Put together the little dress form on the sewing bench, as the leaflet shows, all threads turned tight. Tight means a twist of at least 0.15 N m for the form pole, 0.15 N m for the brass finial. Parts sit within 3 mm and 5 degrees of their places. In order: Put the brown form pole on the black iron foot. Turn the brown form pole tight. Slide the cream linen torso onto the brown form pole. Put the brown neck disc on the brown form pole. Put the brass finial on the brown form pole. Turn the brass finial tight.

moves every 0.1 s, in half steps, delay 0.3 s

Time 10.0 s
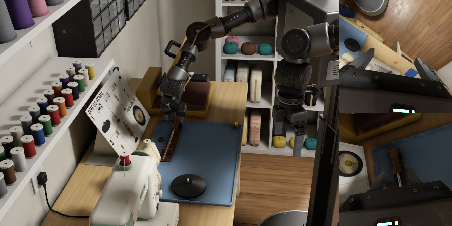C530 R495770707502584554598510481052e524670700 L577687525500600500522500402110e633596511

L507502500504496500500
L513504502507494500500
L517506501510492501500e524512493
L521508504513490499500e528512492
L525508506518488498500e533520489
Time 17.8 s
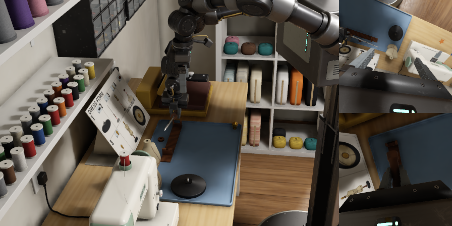C530 R497762698496598520598507482021e519657728 L507679610500600500491500400110e560595578

R511488373451496504500e505520511
R513494372451496504500e506532506
R514498370451496504500
R515504368452494506500
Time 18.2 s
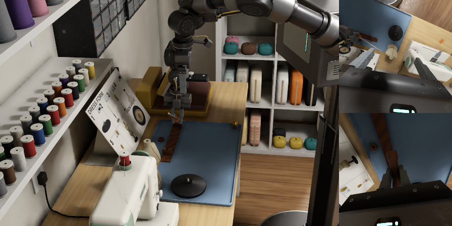C530 R498758677494599491598505483021e519657732 L507679610500600500491500400110e560595578

R513506368452496506500
R513510368451496504500e519570477
R515514368451496504500e522574468
R515520371452496506500e529582459
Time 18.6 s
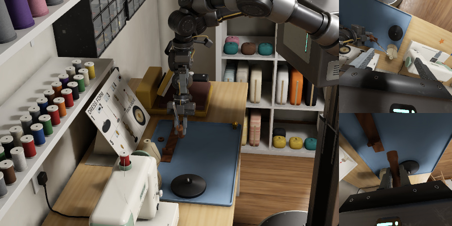C530 R501757651492591460599502485021e521665732 L507679610500600500491500400110e560595578

R517524375452496506500e536590447
R513530396458496505500
R512532420465496505500
R506524456479498504500
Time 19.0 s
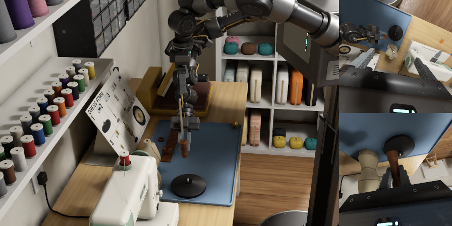C530 R504761621491570430599500488021e527684722 L507679610500600500491500400110e560595578

R504512479489500502500
R501504494496500500500
hold
hold
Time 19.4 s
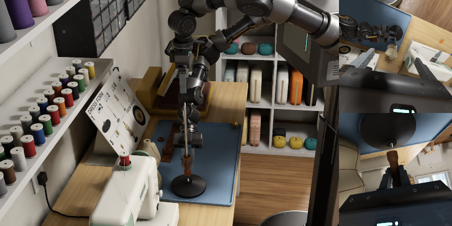C530 R506766608492555417600500490021e532694716 L507679610500600500491500400110e560595578

hold
R503502501
R504506502
R501508502
R499508498
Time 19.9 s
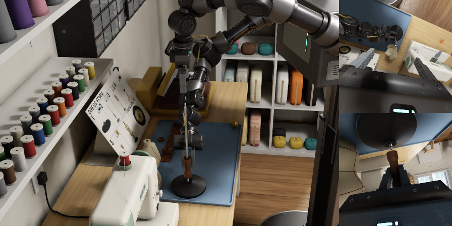C530 R506766607492554416600500490021e533695715 L507679610500600500491500400110e560595578

R500508496
R501510497
R502512499
R501514502
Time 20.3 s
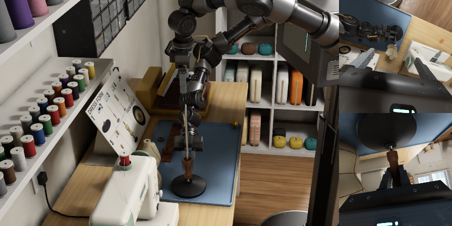C530 R507768607492554416600500491021e534696714 L507679610500600500491500400110e560595578

R501512502
R500508500500504500500
R500504500500518500500
R498504501500532500500
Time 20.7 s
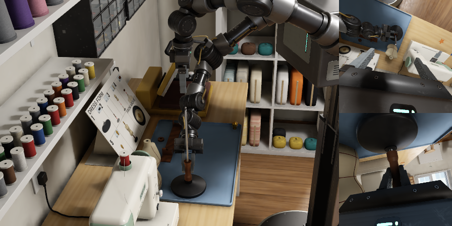C530 R507770607492554416600500490021e535697713 L507679610500600500491500400110e560595578

R498504501500538500500
R498504501500540500500e520528509
R497504502500540500500
R498504504500540500500 L500506500500500500460
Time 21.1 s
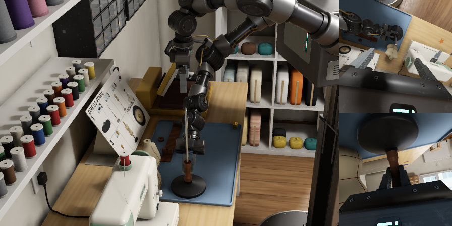C530 R506771607482554417598500479021e537700715 L507679610500600500491500400110e560595578

R499504503500540500500 L502534499500496500460
R499504503500542500500 L502566499500492500460
R499504503500540500500 L502588499500492500460
R499504503500540500500e530524468 L502590499500494500460
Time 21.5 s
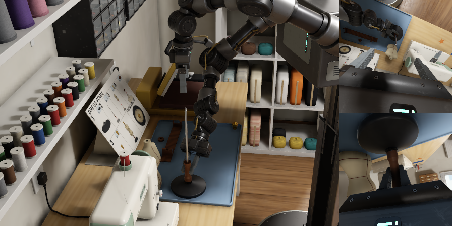C530 R505771607460554426588500452021e541705716 L507679610500600500491500400110e560595578

R499504503500540500500 L502586499500498500460e475564482
R498504504500540500500 L500578500e479558489
R500504504500540500500 L500570500501500502500
R500504504500538500500 L500562500
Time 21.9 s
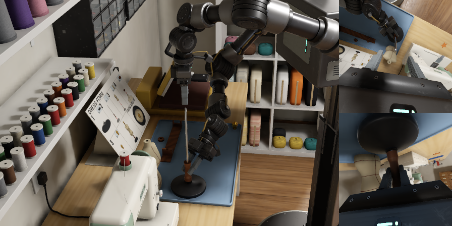C530 R505771608440554441571501429021e547712711 L507695610501600500496500400060e555605575

R500504504500526500500 L501538502
L501514502
hold
hold
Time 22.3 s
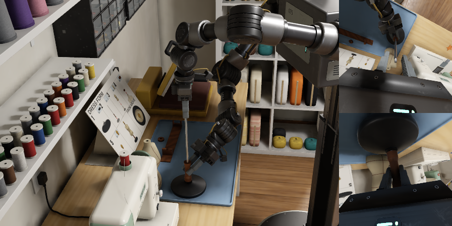C530 R504771608426554459548500412021e553715702 L507710610500600500496500400034e552616573

hold
hold
R503504501500500500519 L498500501500500500466
L498500501
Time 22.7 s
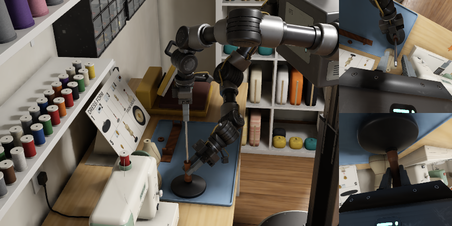C530 R504771608424554463544500410021e554715699 L507712610500600500496500400034e551617573

hold
hold
hold
hold
R498500501500498500500 L501500502500508500500
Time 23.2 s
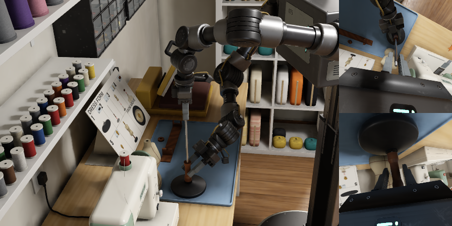C530 R504771609424554463544500410040e555715699 L507712610500600500496500400009e551617574

R500500500500490500500 L501500502500550500500
R500500500500480500500 L501500502500596500500
R502500499500474500500 L501500502500622500500
R502500499500474500500 L501500502500626500500e502486511
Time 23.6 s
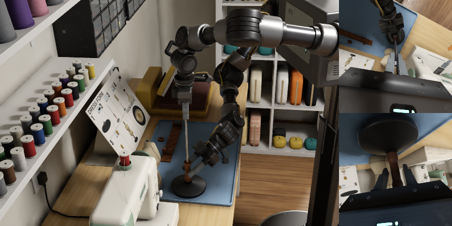C530 R504771608425554462545500411040e554715700 L507712610500600500491500400007e551617574

R502500499499474498500 L501500502500626500500e500494507
R502500499499474498500 L500500500500628500500e500496504
R502500499500474500500 L500500500500628500500e499500503
R502500499500472500500 L501500502500628500500e498502501
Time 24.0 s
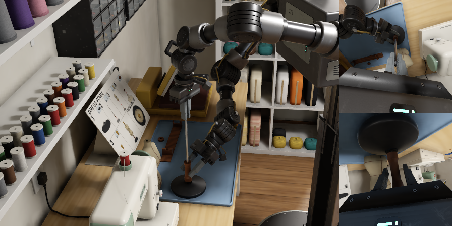C530 R505771608431554452558501418040e552714706 L507712610500600500428500431007e552614576

R502500499500474500500 L501500502500626500500e499500503
R502500499500474500500 L500500500500626500500e499500503
R503500498500474500500 L501500502500628500500e500502500
R502498499500474500500 L500500500500628500500e500500500
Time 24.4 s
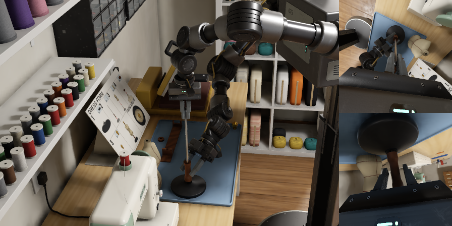C530 R505771608441554440572500430040e548712711 L507712610500600500401500514007e552614576

R503500501499474498500 L500500500500628500500e501496502
R502498499499474498500 L501500502500628500500e500500500
R502500499500474500500 L499500503500628500500e500502500
R502500499500474500500 L498500501500626500500e500500500
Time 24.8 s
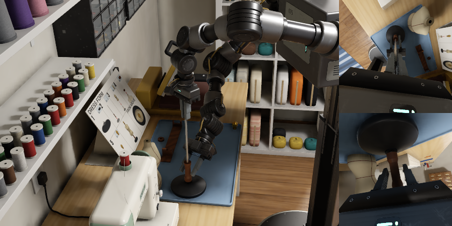C530 R505771607454554429584501446040e543707715 L507712610500600500458500591007e552613576

R503500501500474500500 L501500502500628500500e500500500
R503498501500472500500 L501500502500628500500e501500497
R503500501500472500500 L499500503500628500500e502498499
R502500499500474500500 L499500503500628500500e500500500
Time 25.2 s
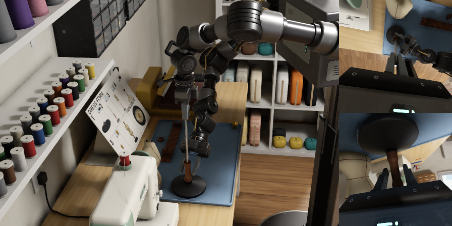C530 R506771607466554422592500460040e540705716 L507712610500600500534500594007e552613576

R504500500500474500500 L501500502500628500500e501500497
R503498501500476500500 L501500502500626500500e502498499
R501498502500484500500 L499500503500628500500e501496502
R503500501502494499460 L499500503500618500510
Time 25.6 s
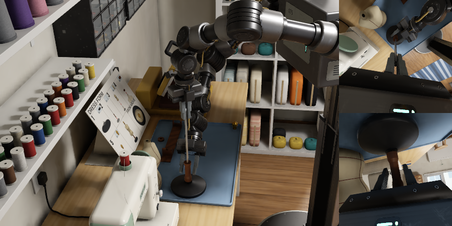C530 R506771607482553417598500479040e537701715 L507712610500600500595500531007e552613576

L501500502500578500500
hold
hold
hold
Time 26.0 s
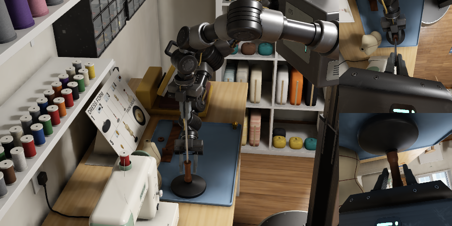C530 R507771607491554416599500490040e536698713 L507712610500600500585500447007e552612577

hold
R502500499500502500500 L502498499500492500500
R500500500500510500500 L500500500500450500500
R499500498500520500500 L500500500500404500500
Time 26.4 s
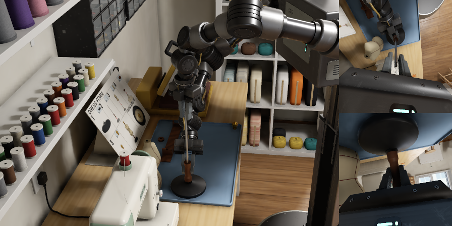C530 R507771607491554416599500490021e535698713 L507712610500600500576500436017e552611578

R499500498500524500500 L499500498500378500500
R497500499500526500500 L500498500500374500500
R497500499500526500500e511516507 L502500499500374500500
R497500499500526500500 L502500499500374500500
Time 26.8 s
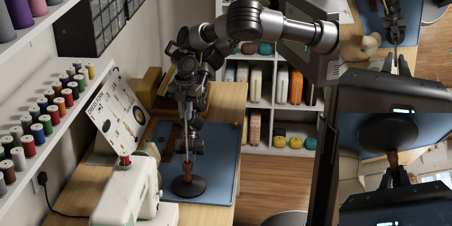C530 R506771607483554417598500480021e537700715 L507712610500600500597500474017e551615575

R497500499500526500500 L500500500500372500500
R498500501500524500500 L500502500500374500500e496522490
R498500501498526501500 L500500500500374500500e499512494
R498500501500526500500 L500500500498374501500e501496502
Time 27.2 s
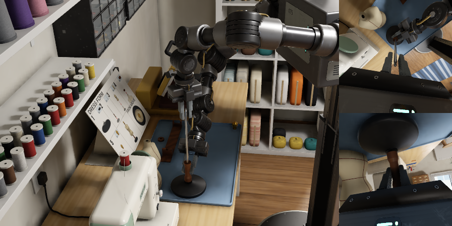C530 R506771607469554422593500463021e540704716 L507712610500600500580500559017e550621572

R498500501500526500500 L503500501498374501500
R498500501498526501500 L501498502500372500500e500500500
R498500501500526500500 L500500500500372500500e500500500
R498500501500524500500 L500498500500374500500e499498503
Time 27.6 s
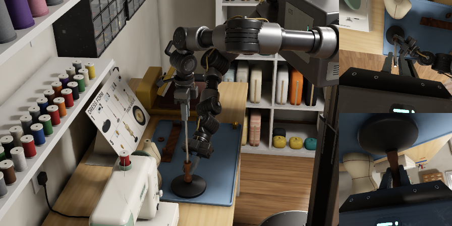C530 R505771607455554429585500447021e543708715 L507712610500600500504500600017e550623572

R498500501498524501500 L503500501500374500500e501494502
R498500501498526501500 L502500499500372500500e500498500
R498500501500526500500 L500500500500372500500e500500500
R498500501500526500500 L500500500500374500500e500502500
